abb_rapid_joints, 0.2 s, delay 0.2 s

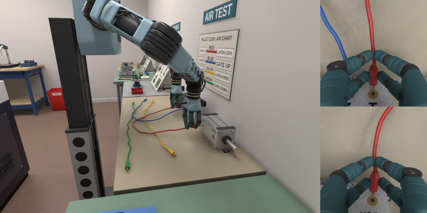R joints 59 47 -94 94 66 -66 -42, 427 -218 58, -3 0 -100, -9 100 0, 0, tips 19 -6 132, 19 9 132, -19 14 131, -19 -12 130. L joints 72 20 -113 84 75 -61 -19, 427 66 58, -2 0 -100, 0 100 0, 0, tips 19 8 132, 19 -7 132, -19 -13 130, -19 13 131. Torso joints 919. Base. Camera 155 -936 418, 16 93 -33, 98 -17 0
T_ROB_R: MoveAbsJ [58.8,47.1,-94.4,93.7,66.1,-66.2,-42.5], vmax, fine, tool0;
T_ROB_R: g_MoveTo 0.0;
T_ROB_R: Set_thumb [18.9,-6.2,131.8];
T_ROB_R: Set_index [18.6,8.7,131.7];
T_ROB_R: Set_middle [-18.6,13.8,131.0];
T_ROB_R: Set_ring [-18.6,-11.6,130.3];
T_ROB_L: MoveAbsJ [72.3,20.0,-112.9,84.1,75.0,-60.7,-18.6], vmax, fine, tool0;
T_ROB_L: g_MoveTo 0.0;
T_ROB_L: Set_thumb [19.0,7.6,131.6];
T_ROB_L: Set_index [18.6,-7.3,132.0];
T_ROB_L: Set_middle [-18.6,-12.6,130.4];
T_ROB_L: Set_ring [-18.6,12.6,131.0];
Set_torso [919.1];
Set_base [0.0,0.0,0.0];

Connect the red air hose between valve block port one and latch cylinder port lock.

T_ROB_R: MoveAbsJ [59.1,45.6,-93.8,90.8,67.6,-66.6,-44.2], vmax, fine, tool0;
T_ROB_R: Set_thumb [18.5,15.8,118.7];
T_ROB_R: Set_index [18.6,-21.1,112.4];
T_ROB_R: Set_middle [-18.6,-14.6,115.1];
T_ROB_R: Set_ring [-18.6,14.9,114.8];
T_ROB_L: MoveAbsJ [72.0,19.0,-112.0,81.1,76.7,-61.3,-20.8], vmax, fine, tool0;
T_ROB_L: g_MoveTo 0.4;
T_ROB_L: Set_thumb [18.6,-13.3,119.7];
T_ROB_L: Set_index [18.6,23.4,111.8];
T_ROB_L: Set_middle [-18.6,14.4,115.6];
T_ROB_L: Set_ring [-18.6,-16.7,114.3];
Set_base [0.2,0.1,0.0];
